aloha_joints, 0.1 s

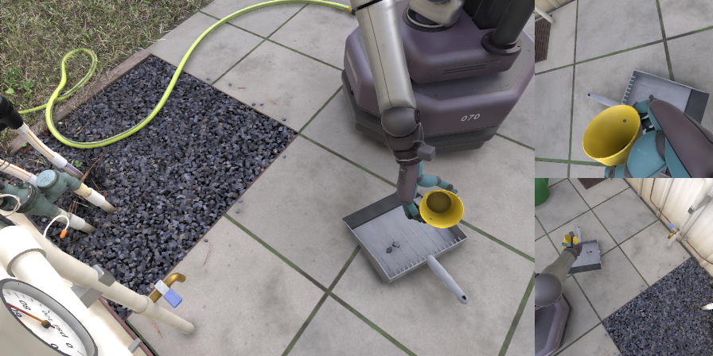R joints -29 60 40 108 -10 4 52, 163 485 179, -78 35 -52, 62 43 -65, 69, tips 15 6 125, 21 91 125, 4 90 125, -12 86 122, -27 87 110. Torso joints 35. Camera 531 817 906, 3 -55 -84, -99 10 -10
[-0.502, 1.040, 0.701, 1.883, -0.171, 0.069, 0.915, 0.72, 0.015, 0.006, 0.125, 0.021, 0.091, 0.125, 0.004, 0.090, 0.125, -0.012, 0.086, 0.122, -0.027, 0.087, 0.110, 0.035]

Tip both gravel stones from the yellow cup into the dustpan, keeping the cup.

[-0.454, 1.069, 0.734, 1.954, -0.249, -0.129, 0.830, 0.57, 0.016, 0.020, 0.124, 0.020, 0.083, 0.125, 0.005, 0.086, 0.125, -0.012, 0.085, 0.122, -0.027, 0.087, 0.110, 0.035]
